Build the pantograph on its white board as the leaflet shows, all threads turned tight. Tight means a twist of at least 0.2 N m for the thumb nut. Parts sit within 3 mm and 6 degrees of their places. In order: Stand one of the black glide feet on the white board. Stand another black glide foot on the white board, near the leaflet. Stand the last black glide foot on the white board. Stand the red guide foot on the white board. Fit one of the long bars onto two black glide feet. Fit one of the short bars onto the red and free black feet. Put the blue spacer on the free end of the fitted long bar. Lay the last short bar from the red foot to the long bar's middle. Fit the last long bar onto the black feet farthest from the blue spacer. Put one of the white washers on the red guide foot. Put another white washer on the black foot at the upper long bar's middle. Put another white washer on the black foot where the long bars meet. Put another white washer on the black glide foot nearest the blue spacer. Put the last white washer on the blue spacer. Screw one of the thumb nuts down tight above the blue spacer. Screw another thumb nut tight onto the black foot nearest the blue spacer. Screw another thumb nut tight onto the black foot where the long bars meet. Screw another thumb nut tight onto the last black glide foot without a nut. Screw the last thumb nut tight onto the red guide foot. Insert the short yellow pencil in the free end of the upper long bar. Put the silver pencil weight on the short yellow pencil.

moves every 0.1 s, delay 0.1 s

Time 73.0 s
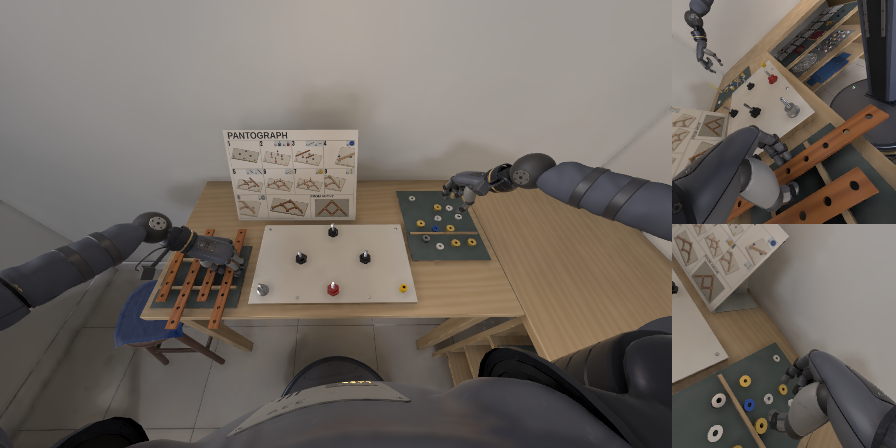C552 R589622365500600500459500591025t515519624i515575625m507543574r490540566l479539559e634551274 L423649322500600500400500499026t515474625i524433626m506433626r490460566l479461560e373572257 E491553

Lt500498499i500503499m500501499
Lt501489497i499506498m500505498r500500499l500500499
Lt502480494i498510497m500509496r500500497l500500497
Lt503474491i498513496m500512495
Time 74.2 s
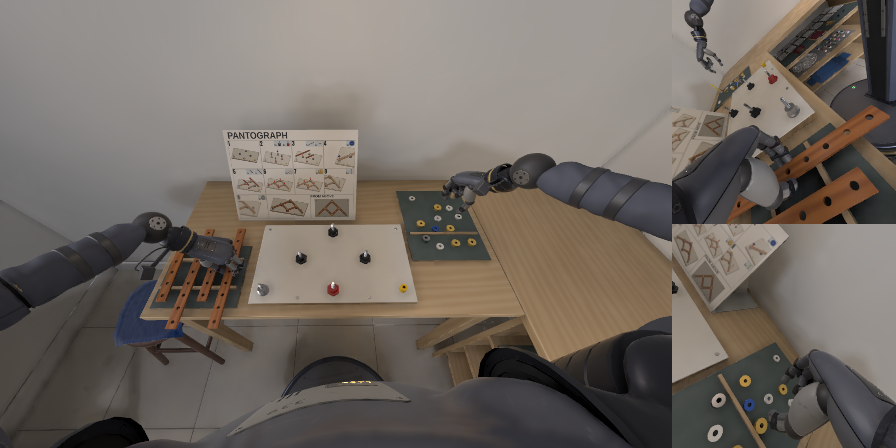C552 R589622365500600500459500591025t515519624i515575625m507543574r490540566l479539559e634551274 L423649322500600500400500499020t515471624i524436626m506436625r490460559l479460553e373572257 E491553

L500485500
L501475500r499499499l500499499
L504469500500496500500
L508467501500489500500
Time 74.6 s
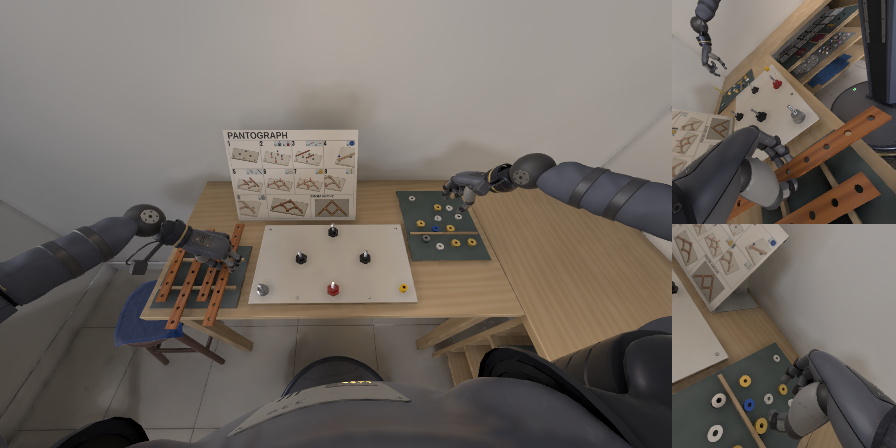C552 R589622365500600500459500591025t515519624i515575625m507543574r490540566l479539559e634551274 L424639322500600500400500497020t515471624i524436626m506436625r490459557l479460552e371568255 E491553

L511471502500484500500r500498499l500499499
L513480503499483500500
L514488503499483500500e497491497
L513493503500482500500
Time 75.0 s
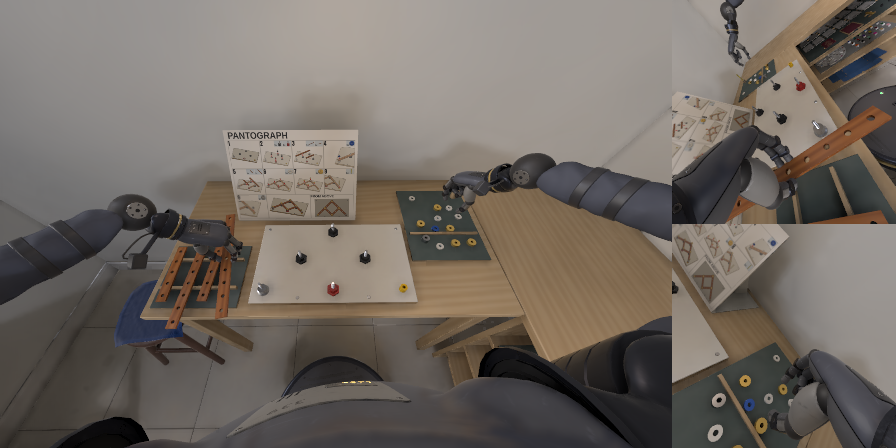C552 R589622365500600500459500591025t515519624i515575625m507543574r490540566l479539559e634551274 L429630324500600500404500472020t515471624i524436626m506436625r490457556l478459551e369564253 E491553

L513495503500482500500
L513497502500482500500
L513498502500482500500
L513498503500483499500
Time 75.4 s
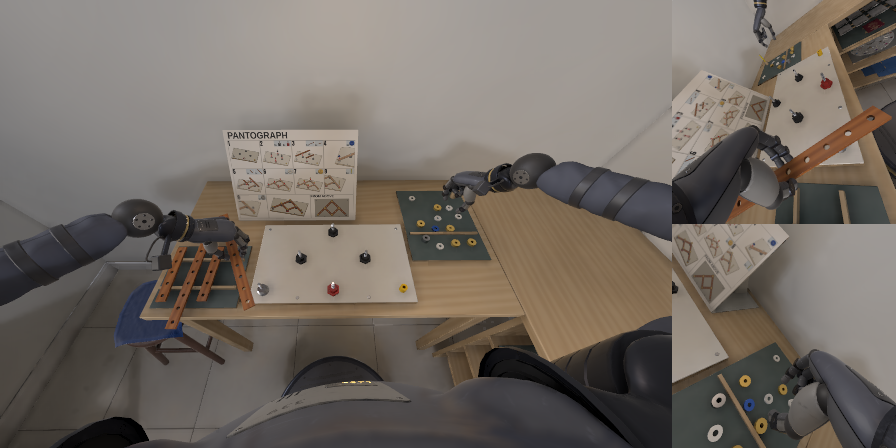C552 R589622365500600500459500591025t515519624i515575625m507543574r490540566l479539559e634551274 L435628325500600500416500446020t515471624i524436626m506436625r490457556l478459551e368562252 E491553

L514499503500483499500
L514500503500482500500
L514500502500482500500
L514500502500482500500
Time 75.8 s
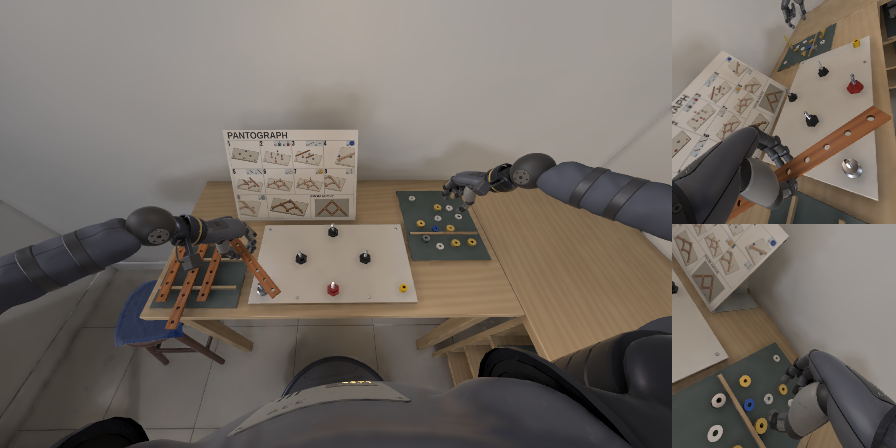C552 R589622365500600500459500591025t515519624i515575625m507543574r490540566l479539559e634551274 L441628326500600500433500426020t515471624i524436626m506436625r490457556l478459551e369564253 E491553

L513500503500482500500
L513499503501482500500
L513499503500482500500
L513500503500482500500e509509515
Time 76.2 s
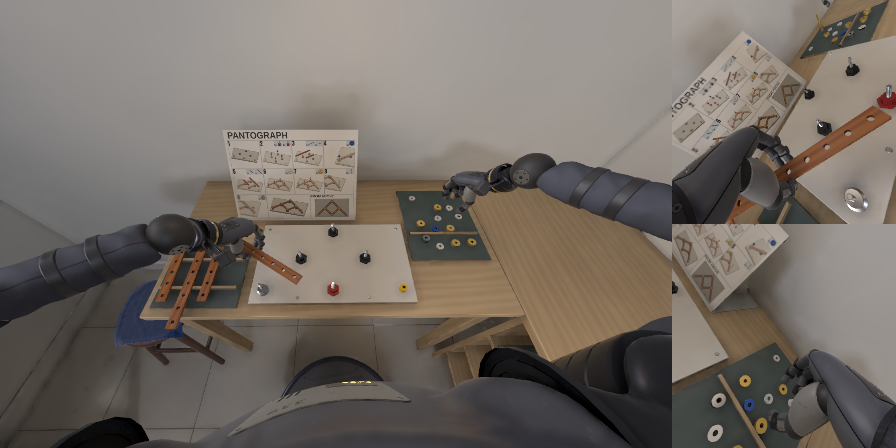C552 R589622365500600500459500591025t515519624i515575625m507543574r490540566l479539559e634551274 L447628327500600500455500411020t515471624i524436626m506436625r490457556l478459551e372568258 E491553

L513500503500483500500
L513499503500483500500
L514500503500482500500
L514500503500482500500
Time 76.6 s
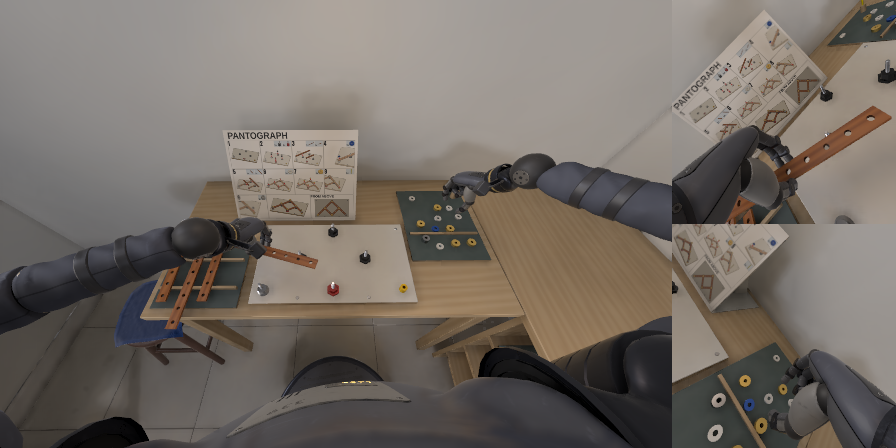C552 R589622365500600500459500591025t515519624i515575625m507543574r490540566l479539559e634551274 L453628329500600500481500402020t515471624i524436626m506436625r490457556l478459551e377574265 E491553

L513500503500482500500
L513499503500482500500
L514500503500483501500
L514500503500483501500
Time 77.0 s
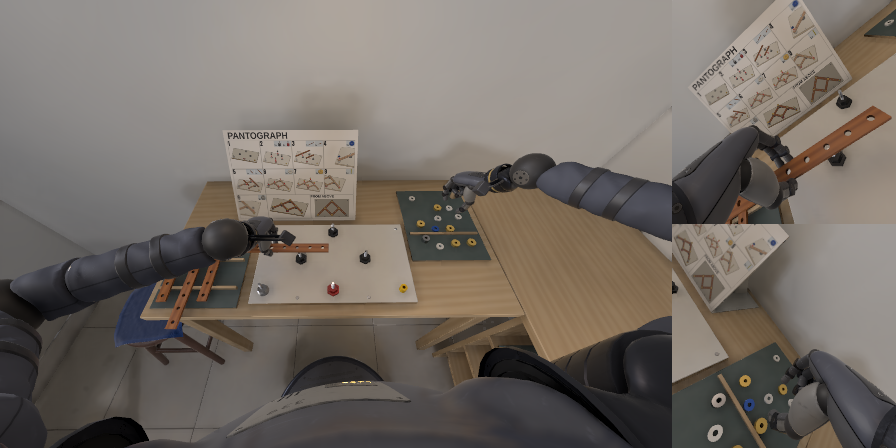C552 R589622365500600500459500591025t515519624i515575625m507543574r490540566l479539559e634551274 L459628330500600500508500400020t515471624i524436626m506436625r490457556l478459551e385580274 E491553

L513500502500483500500e523510520
L513500502500483500500
L513500503500482500500
L514501503500482500500
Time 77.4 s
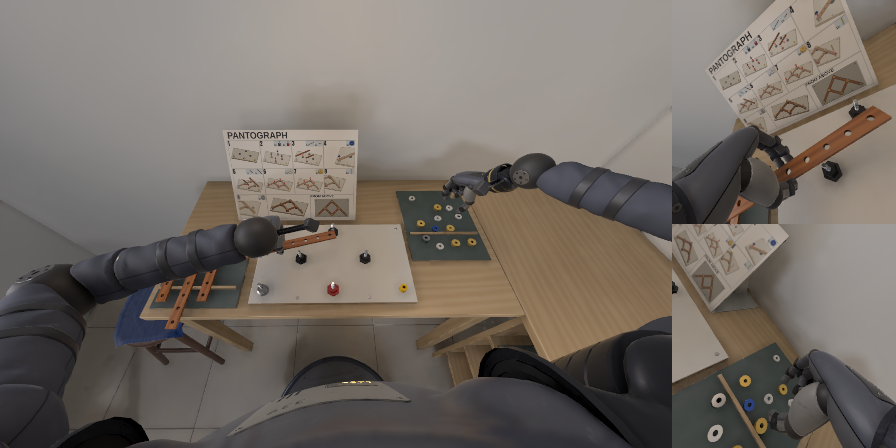C552 R589622365500600500459500591025t515519624i515575625m507543574r490540566l479539559e634551274 L465628331500600501535500406020t515471624i524436626m506436625r490457556l478459551e396585282 E491553

L514502503500483501500
L513501503500483501500
L513502503500483500500
L513503502500483500500e526504513
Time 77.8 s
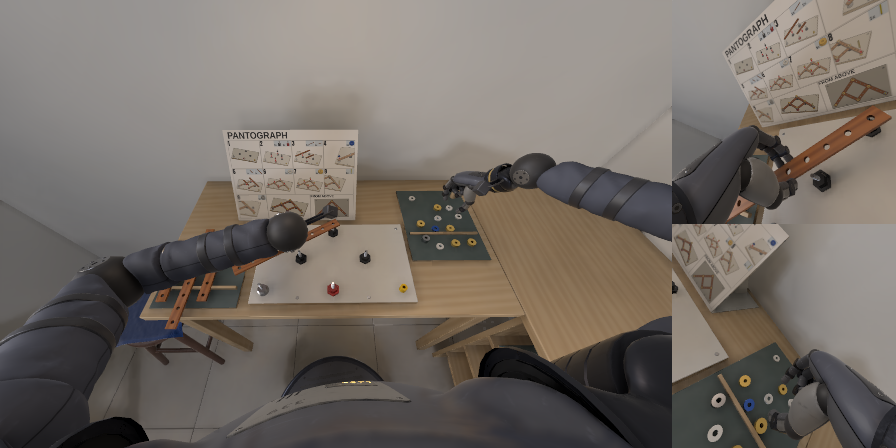C552 R589622365500600500459500591025t515519624i515575625m507543574r490540566l479539559e634551274 L471628333500600501558501419020t515471624i524436626m506436625r490457556l478459551e409590288 E491553

L511504502500486500500e521496514
L508505502500490500500e513491512
L504505501500494500500e506490509
L501505500e502493505
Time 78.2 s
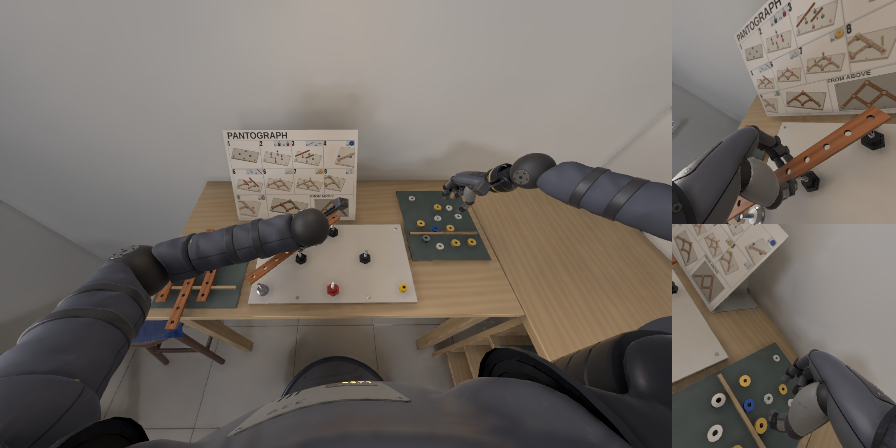C552 R589622365500600500459500591025t515519624i515575625m507543574r490540566l479539559e634551274 L474631334500600501571501430020t515471624i524436626m506436625r490457556l478459551e415588293 E491553

L500504500e499495503
L499502500e499494503
Le499494503
L500500500
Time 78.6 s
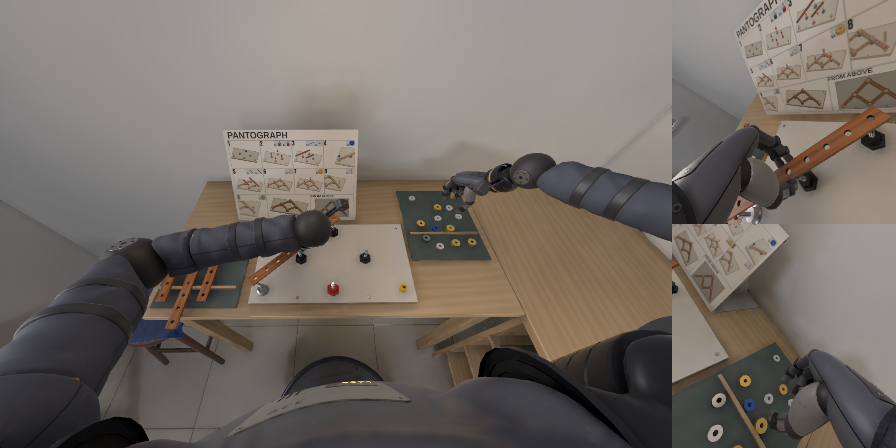C552 R589622365500600500459500591025t515519624i515575625m507543574r490540566l479539559e634551274 L474632334500600501571501430020t515471624i524436626m506436625r490457556l478459551e415585295 E491553

hold
hold
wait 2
L500504499499499501500
L500508499498498502500e505497503
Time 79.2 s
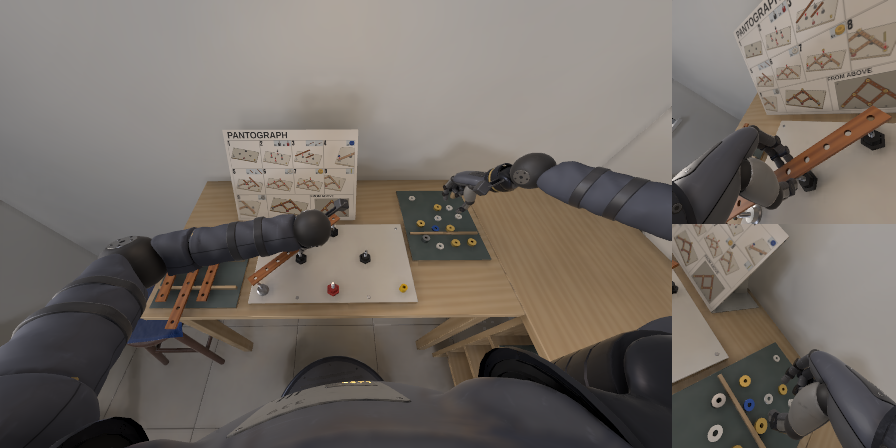C552 R589622365500600500459500591025t515519624i515575625m507543574r490540566l479539559e634551274 L474632334499600500572501430020t515471624i524436626m506436625r490457556l478459551e415585295 E491553

L500508499498499502500e504493505
L500505500499499501500e503493505
L500505500499499501500e502495504
L500505500e501495503
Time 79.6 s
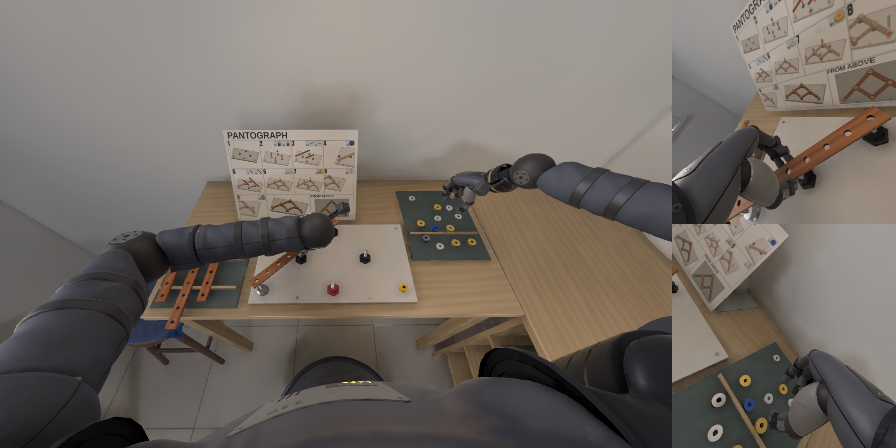C552 R589622365500600500459500591025t515519624i515575625m507543574r490540566l479539559e634551274 L474636333497600498573501432020t515471624i524436626m506436625r490457556l478459551e417583297 E491553

L500505500e500495502
L500505499e500495502
L500503499500497500500t503475491i497514495m500511496e502495503
L500501500500495500500e504495504
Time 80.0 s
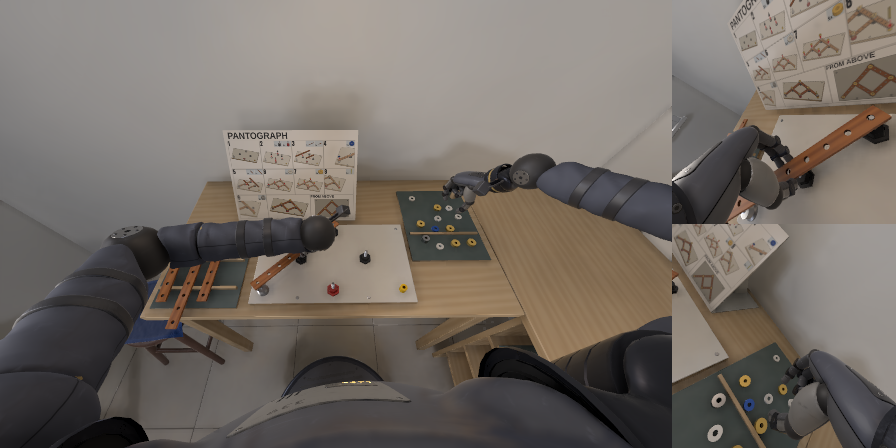C552 R589622365500600500459500591025t515519624i515575625m507543574r490540566l479539559e634551274 L474638333497600497574501433020t515471624i524436626m506436625r490457556l478459551e417581298 E491553

Le503494504
L501499501500500500500
L500499500500505500500
L499500499500510500500e492493500
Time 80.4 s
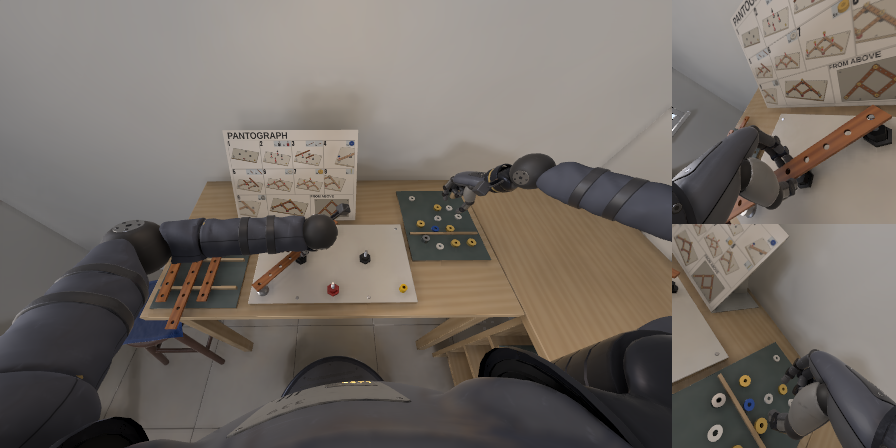C552 R589622365500600500459500591025t515519624i515575625m507543574r490540566l479539559e634551274 L475638333496600497574501432020t515471624i523436626m507436625r490457556l478459551e417579299 E491553

hold
L499500499
L500499499500498499500
L501500500500496500500
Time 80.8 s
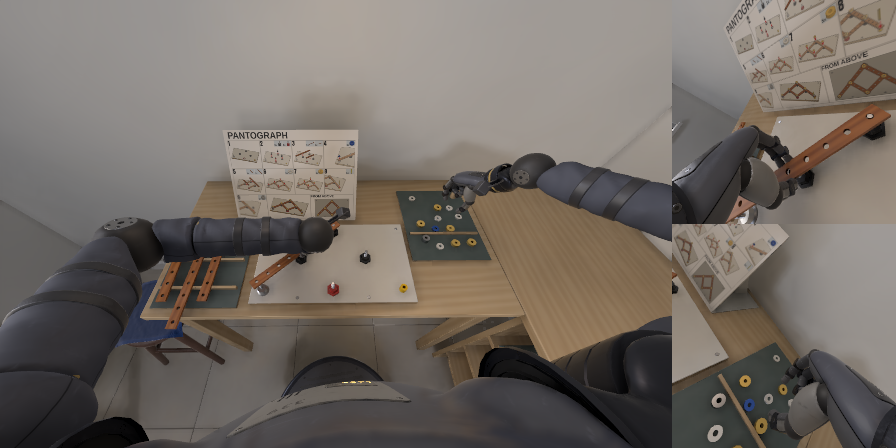C552 R589622365500600500459500591025t515519624i515575625m507543574r490540566l479539559e634551274 L474638333497600498570501429020t515471624i523436626m507436625r490457556l478459551e416577299 E491553

L501502500500496500500
L500503500
L499502500
L499502500
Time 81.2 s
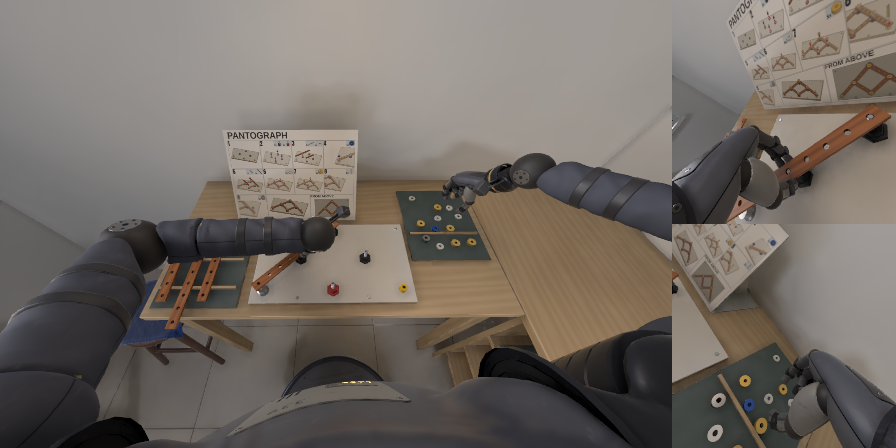C552 R589622365500600500459500591025t515519624i515575625m507543574r490540566l479539559e634551274 L474639333497600498573501431020t515471624i523436626m507436625r490457556l478459551e417579299 E491553

L499502500502500498500
L499501499503500497500
L499500499503498498500
L500500499501496499500
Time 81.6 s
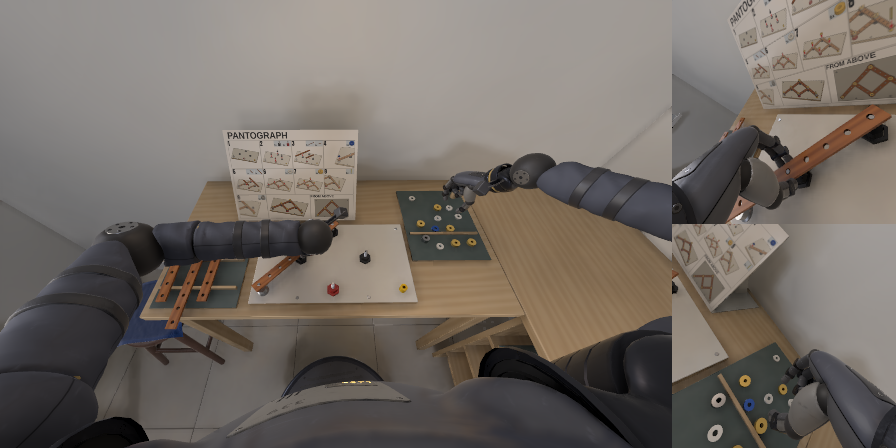C552 R589622365500600500459500591025t515519624i515575625m507543574r490540566l479539559e634551274 L474639333500600501574501432020t515471624i523436626m507436625r490457556l478459551e416579298 E491553

L501500500500502500500
L500500500500508500500
L499499500500504500500
L499500500500497500500
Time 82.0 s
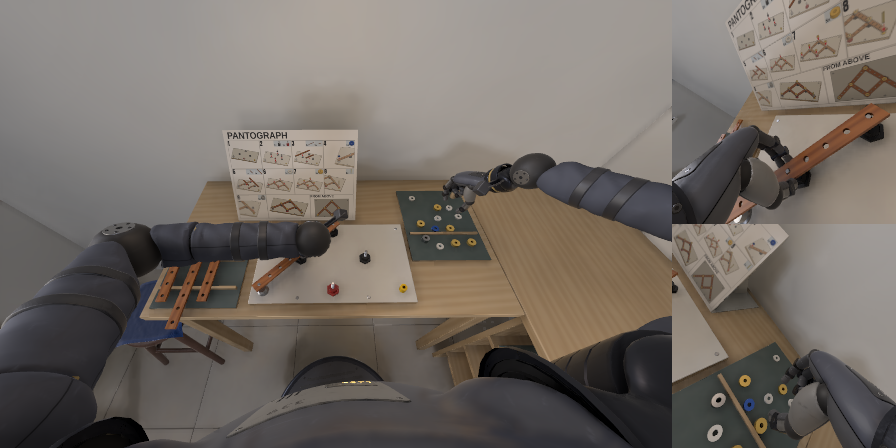C552 R589622365500600500459500591025t515519624i515575625m507543574r490540566l479539559e634551274 L474639333500600501571501429020t516471624i523436626m507436626r490457556l478459551e414579297 E491553

L500501500
L500502500
L500502500
hold
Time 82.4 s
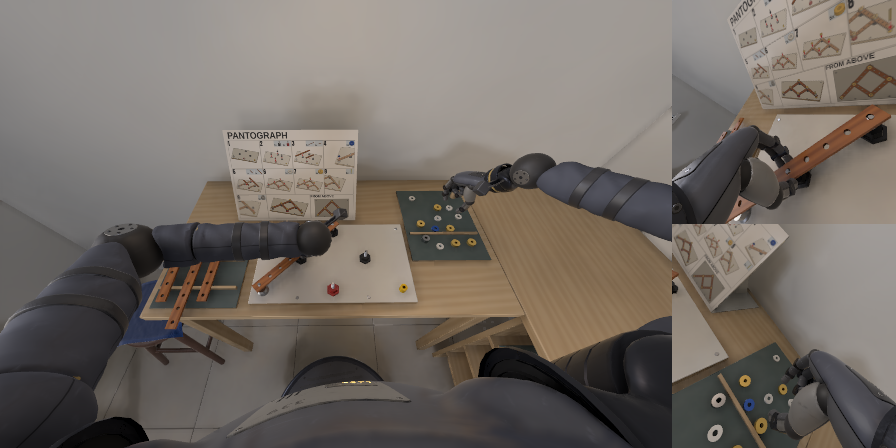C552 R589622365500600500459500591025t515519624i515575625m507543574r490540566l479539559e634551274 L474640333500600501573501431020t516471624i523436626m507436626r490457556l478459551e415580297 E491553

hold
hold
L500504500
L500508500e501500500
L500509499
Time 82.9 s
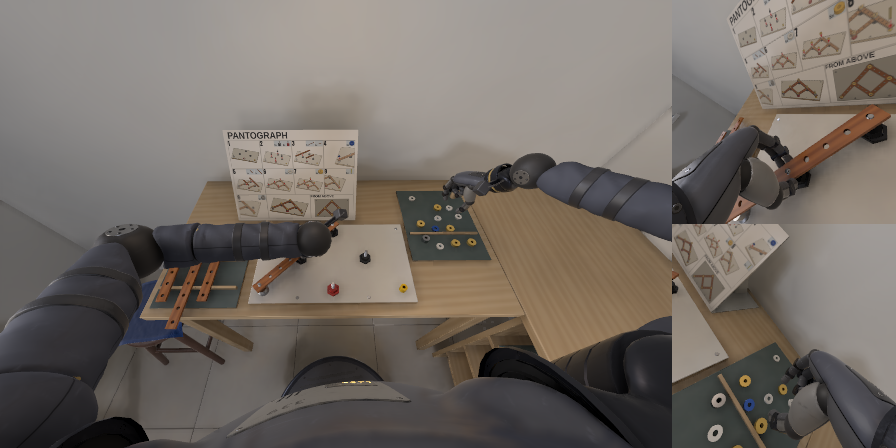C552 R589622365500600500459500591025t515519624i515575625m507543574r490540566l479539559e634551274 L474641333500600501572501431020t516471624i523436626m507436626r490457556l478459551e415580297 E491553

L500508500
L500507500t503475491i499513496
L500505500t502481494i499510497m499509496
Lt501494498i499503499m500503499
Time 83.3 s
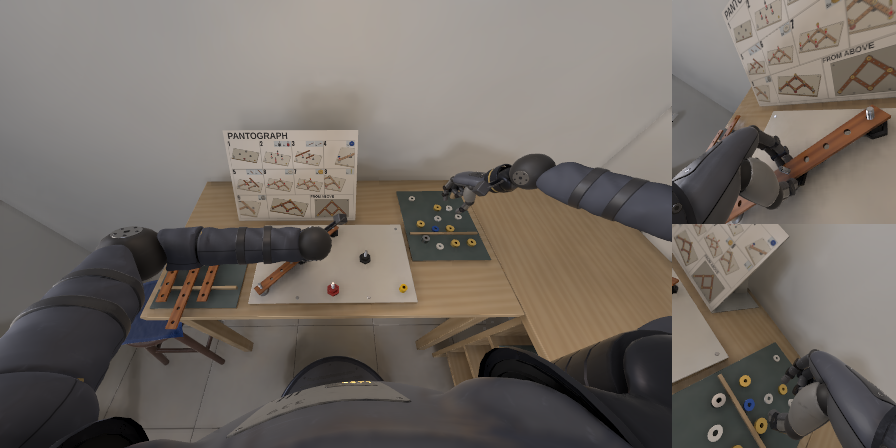C552 R589622365500600500459500591025t515519624i515575625m507543574r490540566l479539559e634551274 L474645333500600501572501431020t516471624i524436626m507436626r490457556l478459551e416582297 E491553

Lt500501500i499499500m500499500
Lt500502500i499498500m500498500
Lt500503500i500497500m500497500
Lt500503500i500496500m500496500
Lt500504500i500495500m500495500r500500503l500500503
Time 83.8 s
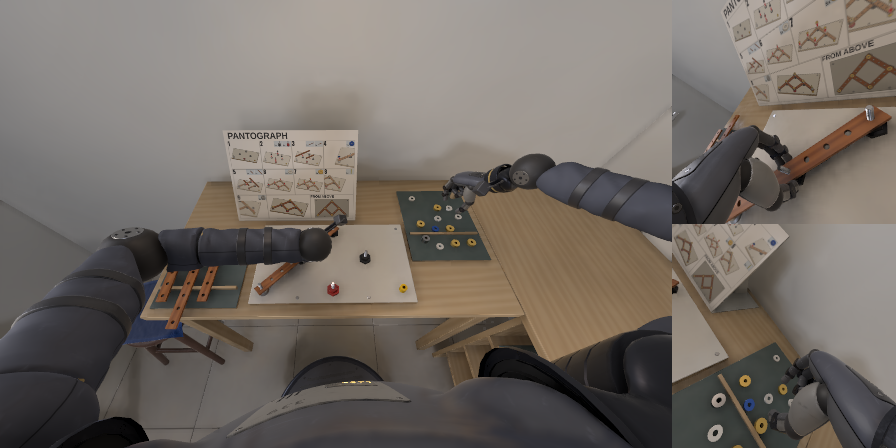C552 R589622365500600500459500591025t515519624i515575625m507543574r490540566l479539559e634551274 L474645333500600501572501431028t515475624i523433626m507432626r490457556l478459551e416582297 E491553

Lt500502500r500501504l500501503
Lr500502507l501502506
hold
Lm499500500r500500503l500500503
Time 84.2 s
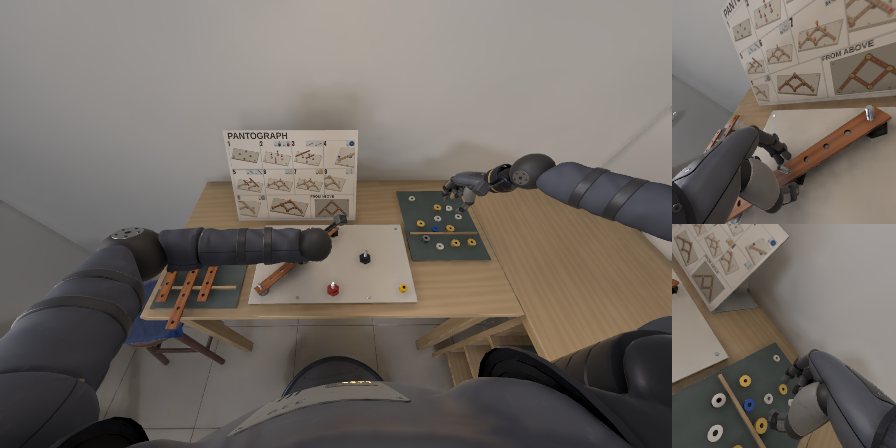C552 R589622365500600500459500591025t515519624i515575625m507543574r490540566l479539559e634551274 L474645333500600501572501431033t515477624i523429626m507429626r490459563l479461557e416582297 E491553

Lr500500502l500500502
Lr500500502l500500502
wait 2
L500492500r500501501
L498484499500499500500t500499500i500502500m500501500
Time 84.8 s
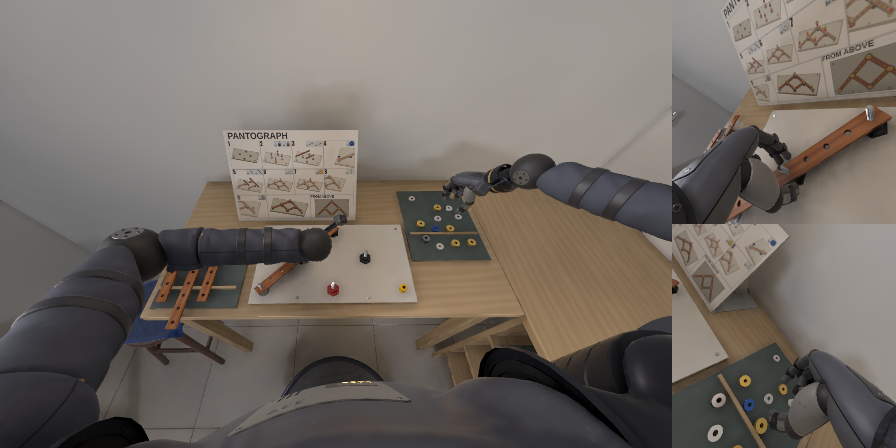C552 R589622365500600500459500591025t515519624i515575625m507543574r490540566l479539559e634551274 L474644333500600501572501431034t515477624i523429626m506429626r490459565l478461559e416581297 E491553

L487476498500497500500i501501500
L474472497500494500500e478479499
L460480496500490500500e469474495
L450490494500487500500e464482486
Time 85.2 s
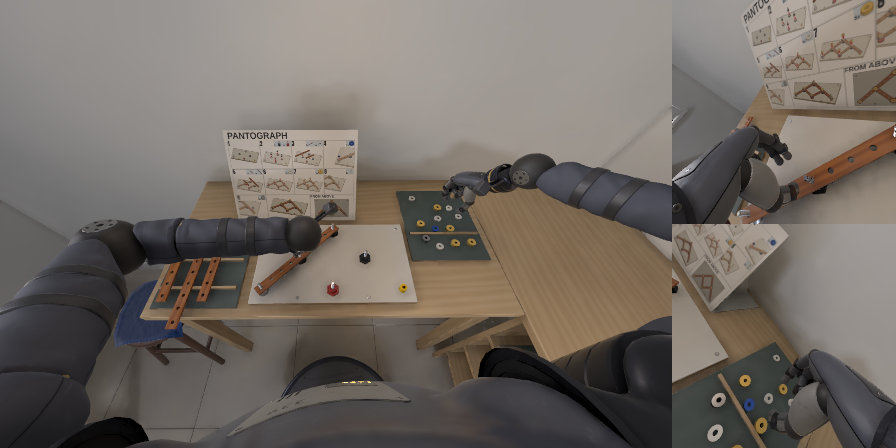C552 R589622365500600500459500591025t515519624i515575625m507543574r490540566l479539559e634551274 L463634332500600501579501438032t515477624i524430626m506430626r490460566l478461559e407573296 E491553

L446497493499486500500e463491479
L446499494499486500500e463494475
L446500494500487500500e466494473
L446501493500487500500e468492472
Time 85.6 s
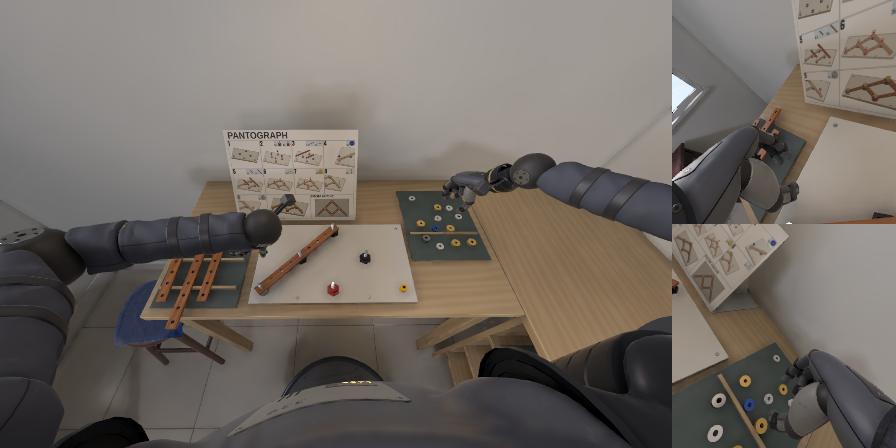C552 R589622365500600500459500591025t515519624i515575625m507543574r490540566l479539559e634551274 L440633329500600501590500456032t515477624i524430626m506430626r490460566l478461559e391570285 E491553

L446500493499486500500
L446500494499486500500
L446500494500486501500
L446500494500487501500e479490472
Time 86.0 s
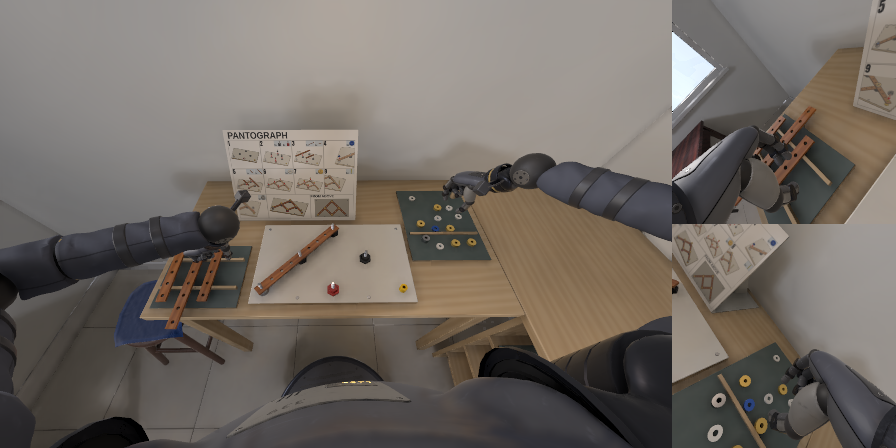C552 R589622365500600500459500591025t515519624i515575625m507543574r490540566l479539559e634551274 L415633326500600500597500476032t515477624i524430626m506430626r490460566l478461559e378567272 E491553

L446500494500487500500e481490472
L446500494500486500500e484491474
L447502493500486500500e487493476
L450505494500488501500e490495480
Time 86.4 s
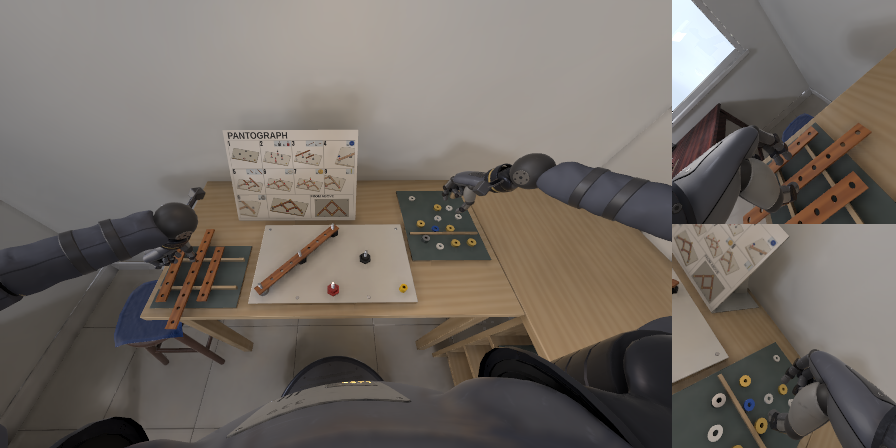C552 R589622365500600500459500591025t515519624i515575625m507543574r490540566l479539559e634551274 L391633323500600500600500497032t515477624i524430626m506430626r490460566l478461559e371562260 E491553

L464510495500491501500
R500500500 L479513498500495500500
L491511500500498500500
L498507500
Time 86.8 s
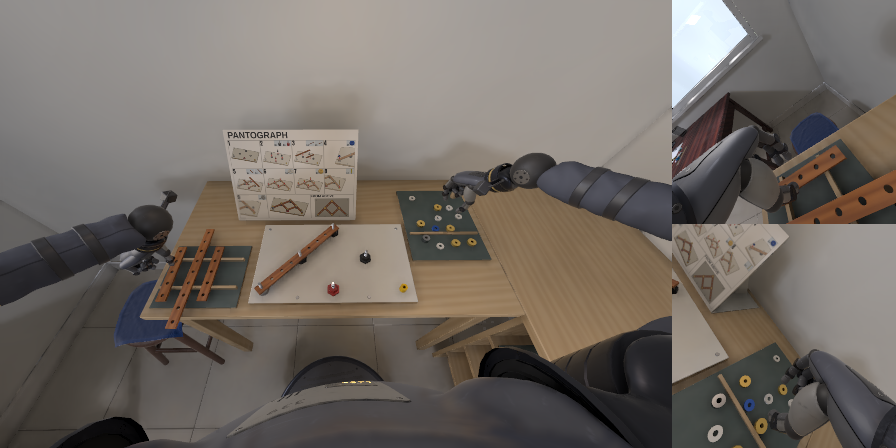C552 R589622365500600500459500591025t515519624i515575625m507543574r490540566l479539559e634551274 L380638322500600500600500506032t515476624i524430626m506430626r490460566l478461559e370563256 E491553

L501504499
L500502499
L500501500
hold
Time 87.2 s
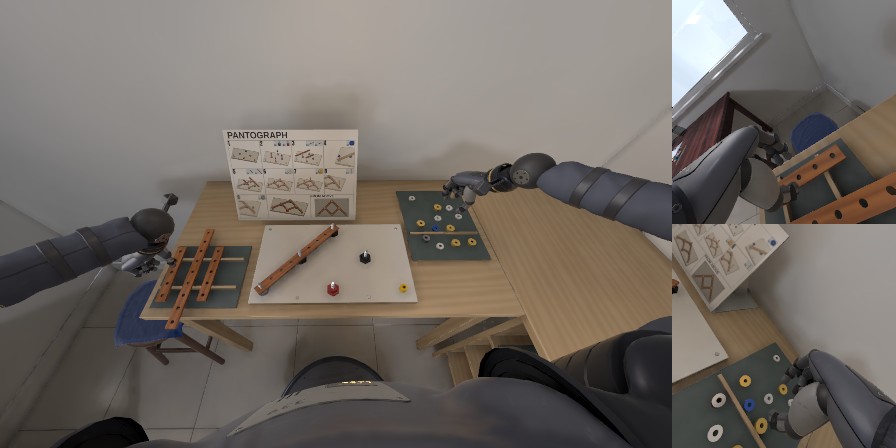C552 R589622365500600500459500591025t515519624i515575625m507543574r490540566l479539559e634551274 L380639322500600500600500506032t515476624i524430626m506430626r490460566l478461559e370563257 E491553

hold
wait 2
L501509499
L501519499
L500521499
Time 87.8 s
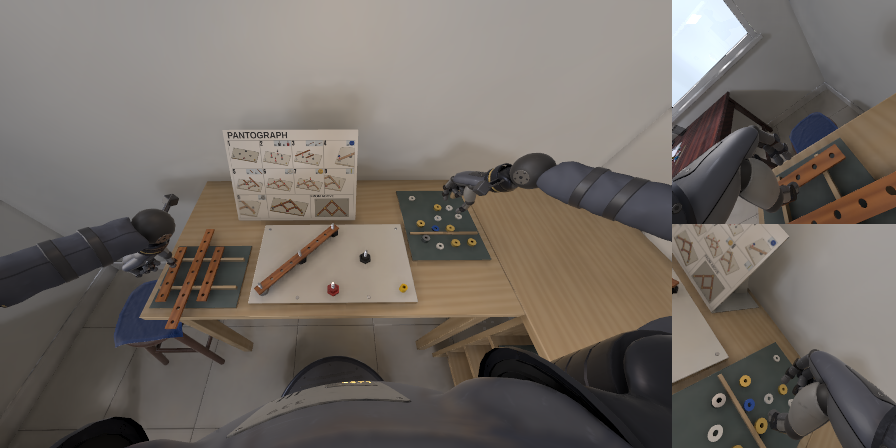C552 R589622365500600500459500591025t515519624i515575625m507543574r490540566l479539559e634551274 L380642322500600500600500506032t515476624i524430626m506430626r490460566l478461559e371565257 E491553

L500517499
L500511499
L500506500
hold
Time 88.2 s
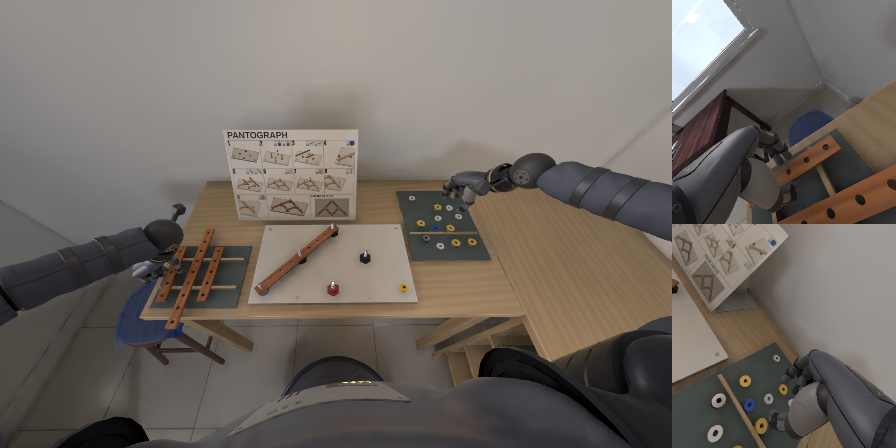C552 R589622365500600500459500591025t515519624i515575625m507543574r490540566l479539559e634551274 L380649321500600500600500506032t515476624i524430626m506430626r490460566l478461559e372567258 E491553

hold
Lt500496500i500506500m500505500
Lt500490500
Li499507500m500506500
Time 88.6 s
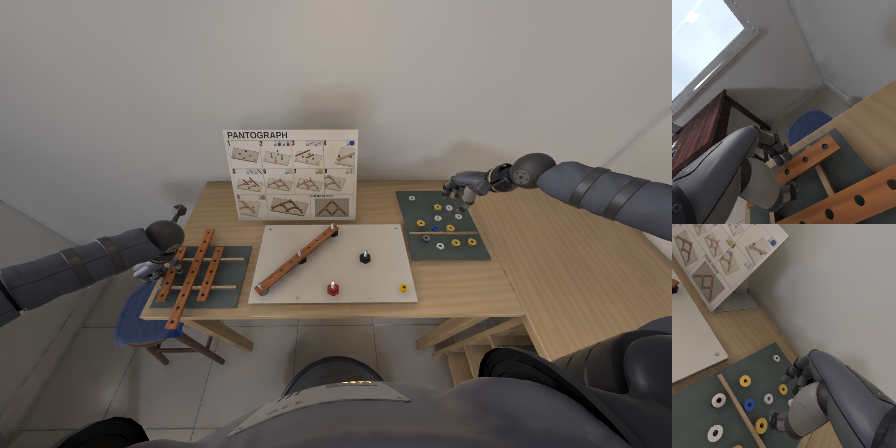C552 R589622365500600500459500591025t515519624i515575625m507543574r490540566l479539559e634551274 L380649321500600500600500506025t515473624i524434626m506433626r490460566l478461559e372567258 E491553

Lt500501500i499502500m500506500
Lt500496498i499505498m500504498
Lt501486496i499509497m500507497r500500498l501500498
Lt502475491i499512496m500508495r500500497
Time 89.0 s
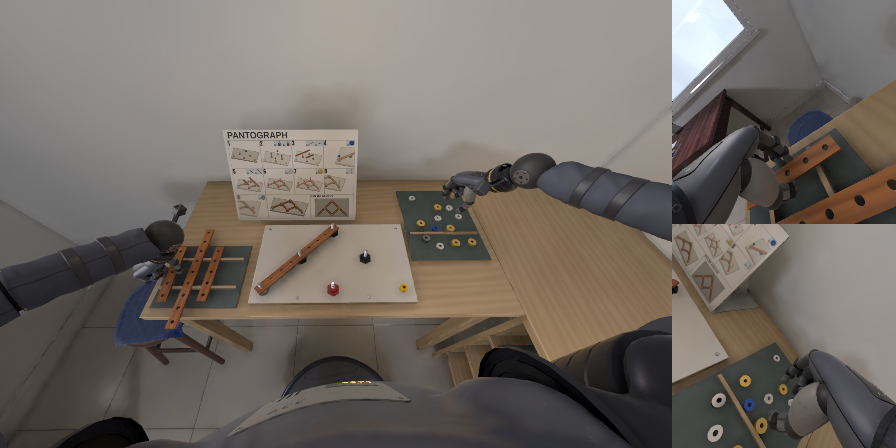C552 R589622365500600500459500591025t515519624i515575625m507543574r490540566l479539559e634551274 L380649321500600500600500506022t515473624i524436625m506436625r490460566l479461559e372567258 E491553

Lt502474491m500509496l501500497
Li498512497m499510496r500500497
Li498513496m499511496r500500497l500500498
Lt503477492r500500497l500500498
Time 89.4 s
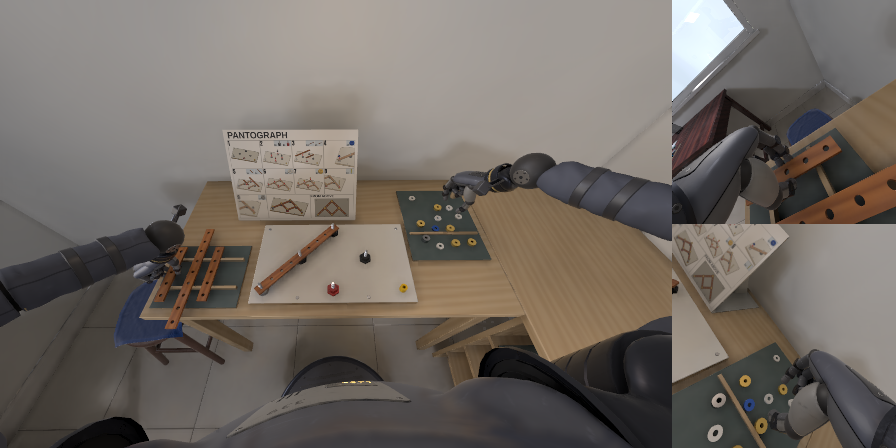C552 R589622365500600500459500591025t515519624i515575625m507543574r490540566l479539559e634551274 L380649321500600500600500506020t515471624i524436626m506435625r490460562l479461556e372567258 E491553

Lr500500497l500500498
hold
Lr500499497l500499498
L500496500
L500489500
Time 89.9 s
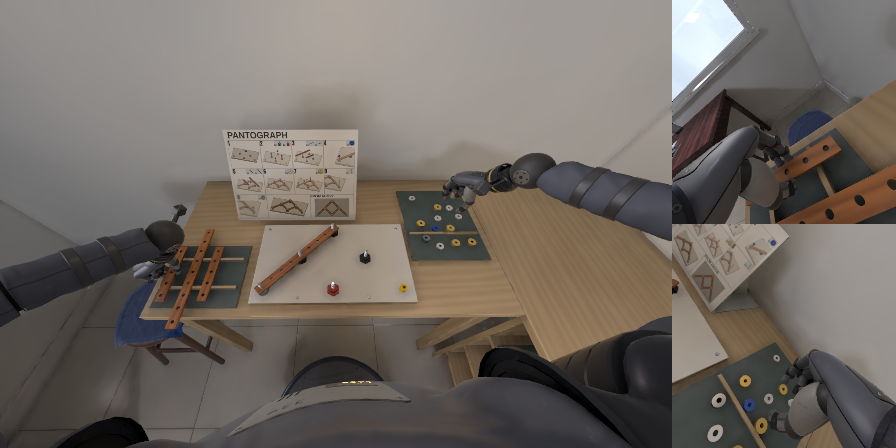C552 R589622365500600500459500591025t515519624i515575625m507543574r490540566l479539559e634551274 L381648321500600500600500506020t515471624i524436626m506435625r490460558l479460553e371567258 E491553

L500478500r499499499l500499498
L503468500e496486497
L513462499499502500500e497484500
L526461499499505500500t504477492r500499499
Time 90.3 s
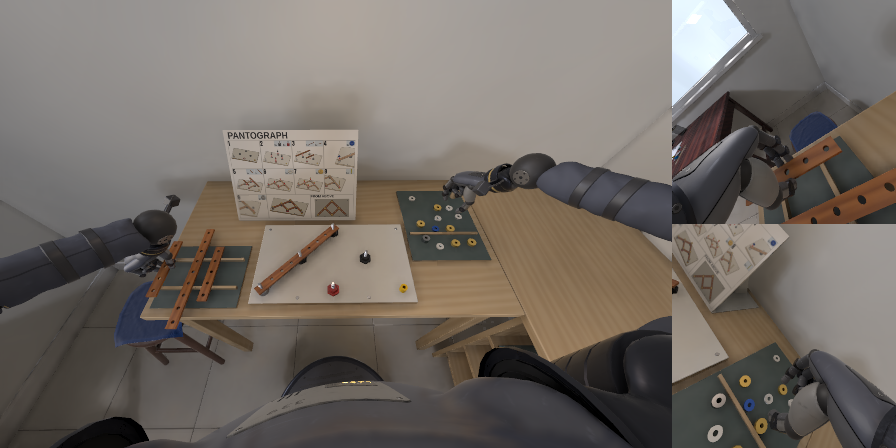C552 R589622365500600500459500591025t515519624i515575625m507543574r490540566l479539559e634551275 L383636321500600500600500505020t515471624i524436626m506435625r490459557l478459551e370562257 E491553

L539472500500507500500
L549486501500509500500
L554496501500510500500
L555500500499510500500e516507529
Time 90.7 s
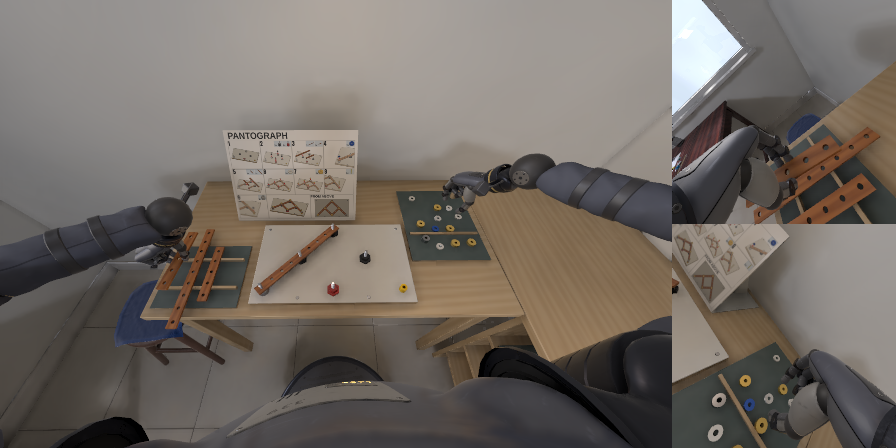C552 R589622365500600500459500591025t515519624i515575625m507543574r490540566l479539559e634551275 L403628322500600500600500492020t516471624i524436626m506435625r490458556l478459551e373563264 E491553

L555501499499510500500e519507531
L554500500500510500500e523508532
L554500500500509499500e527499536
L555500500500509499500e531488540
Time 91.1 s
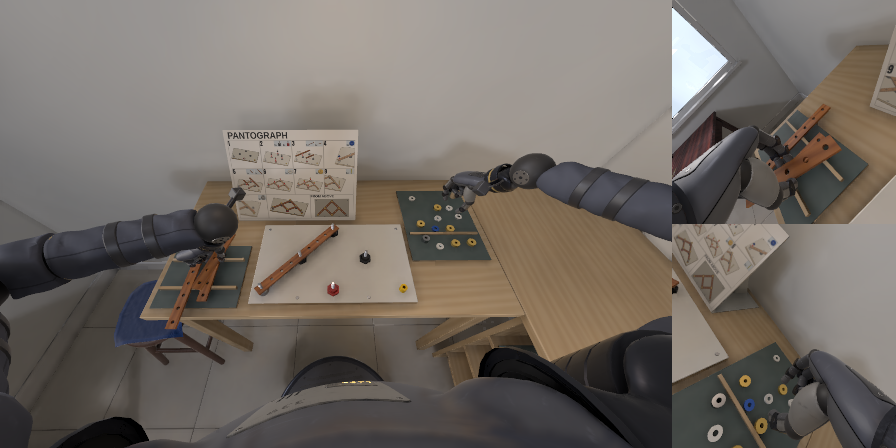C552 R589622365500600500459500591025t515519624i515575625m507543574r490540566l479539559e634551274 L428628321500600500597500477020t516471624i524436626m506435625r490458556l478459551e383565279 E491553

L555500500500510500500e536483541
L554499500500510500500e541482539
L554499500500510500500e544481536
L554500499499510499500e546485531
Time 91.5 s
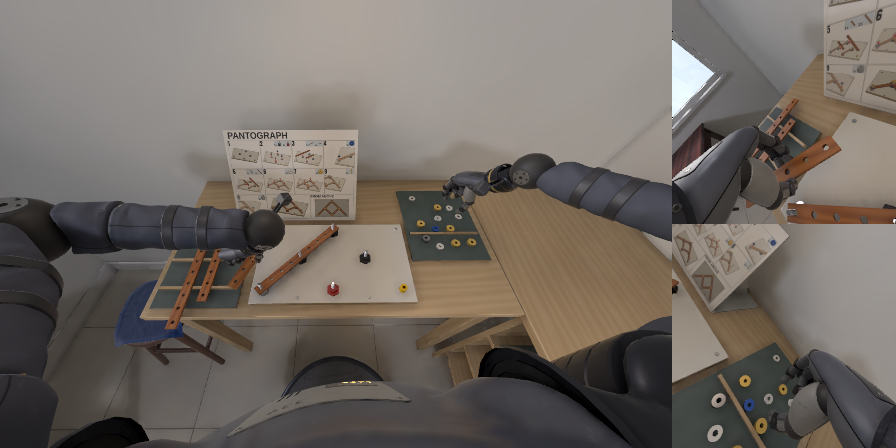C552 R589622365500600500459500591025t515519624i515575625m507543574r490540566l479539559e634551274 L452628321499600500593501462020t516471624i524436626m506435625r490458556l478459551e401557297 E491553

L554500499499510499500e546499524
L554500500500510500500e544512518
L554500500500510500500e545512515
L554500500500510499500e545508512
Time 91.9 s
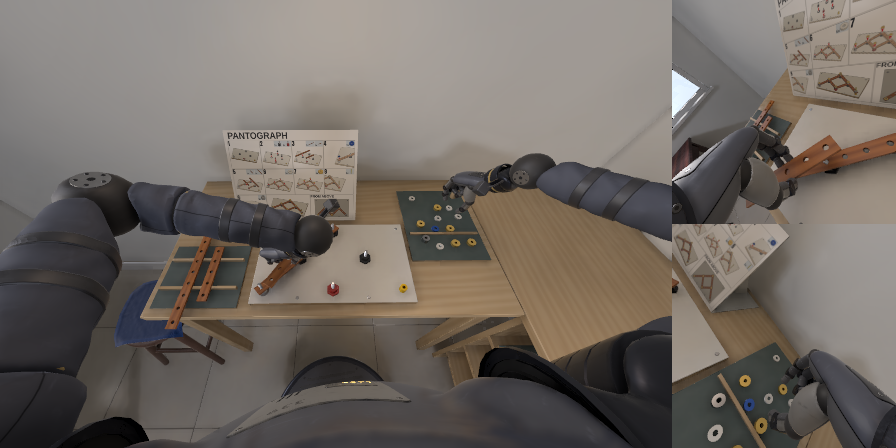C552 R589622365500600500459500591025t515519624i515575625m507543574r490540566l479539559e634551274 L476628321499600500586501449020t516471624i524436626m506435625r490458556l478459551e422559306 E491553

L554499499500510499500e546503510
L554500499500510500500e547506506
L553502500501510500500e543517501
L550504500501509499500e538530495
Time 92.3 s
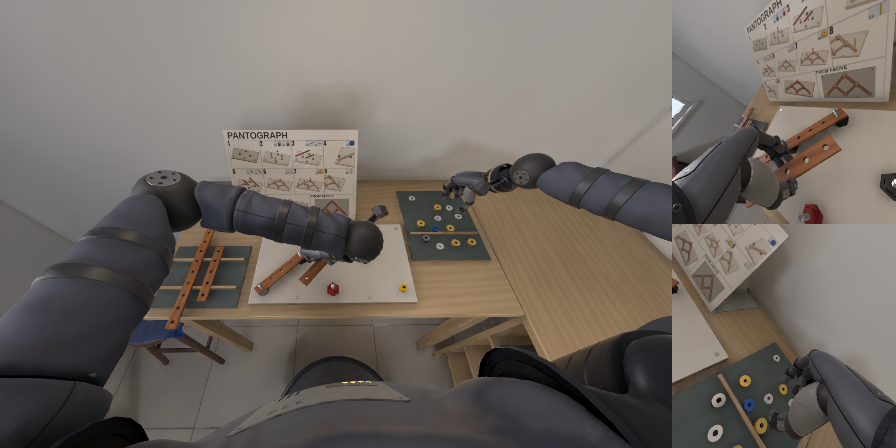C552 R589622365500600500459500591025t515519624i515575625m507543574r490540566l479539559e634551274 L500628322499600500577501436020t516471624i524436626m506435625r490458556l478459551e443563309 E491553

L537509500500507499500e527530493
L522512500500504499500e516523493
L509510500e506517494
L501507499500501500500e500512496
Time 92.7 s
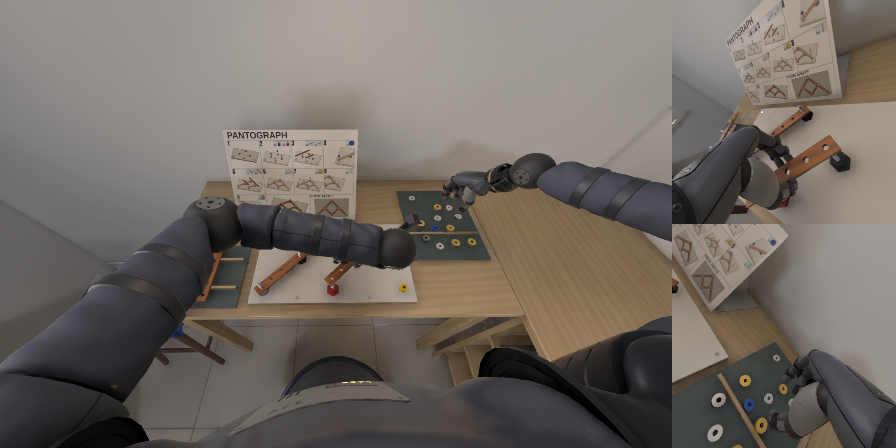C552 R589622365500600500459500591025t515519624i515575625m507543574r490540566l479539559e634551274 L512632322500600500572500431020t516471624i524436626m506436625r490458556l478459551e451574306 E491553

L499504499e498510497
L500502500e498509497
hold
hold
